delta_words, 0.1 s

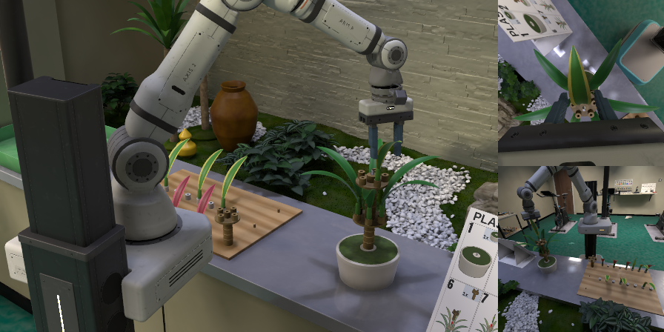R 296 630 1466, 3 99 -10, -97 1 -25, 46. Base. Camera 999, -1 41 91, 100 2 0

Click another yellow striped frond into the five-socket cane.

R up 4 away 1 tipaway 0 B500500500
